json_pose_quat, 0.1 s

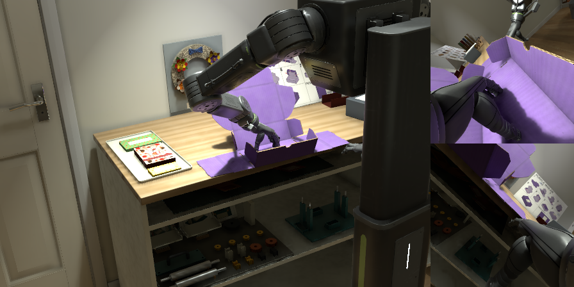R 247 -241 780, 26 -2 -97, 96 -6 26, 81, tips 12 -31 89, 18 111 90, 3 111 91, -11 111 88, -26 105 70. L 426 14 854, 0 -2 -100, 9 100 -2, 75, tips 13 5 105, 17 -83 105, 3 -83 105, -10 -84 102, -24 -83 88. Base. Camera -881 991 1597, 79 -47 -40, -53 -84 -7
{"right": {"position": [0.247, -0.241, 0.780], "rotation": [0.096, 0.722, 0.679, 0.090], "gripper": 0.081, "thumb": [0.012, -0.031, 0.089], "index": [0.018, 0.111, 0.090], "middle": [0.003, 0.111, 0.091], "ring": [-0.011, 0.111, 0.088], "little": [-0.026, 0.105, 0.070]}, "left": {"position": [0.426, 0.014, 0.854], "rotation": [0.001, 0.044, 0.999, -0.010], "gripper": 0.075, "thumb": [0.013, 0.005, 0.105], "index": [0.017, -0.083, 0.105], "middle": [0.003, -0.083, 0.105], "ring": [-0.010, -0.084, 0.102], "little": [-0.024, -0.083, 0.088]}, "base": [0.000, 0.000, 0.000]}

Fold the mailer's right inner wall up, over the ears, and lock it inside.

{"right": {"position": [0.261, -0.246, 0.798], "rotation": [0.092, 0.719, 0.683, 0.085], "thumb": [0.012, -0.031, 0.090], "ring": [-0.011, 0.111, 0.087], "little": [-0.026, 0.106, 0.069]}, "left": {"position": [0.426, 0.015, 0.848], "rotation": [-0.001, 0.043, 0.999, 0.000], "thumb": [0.013, 0.004, 0.105], "middle": [0.002, -0.084, 0.106]}}
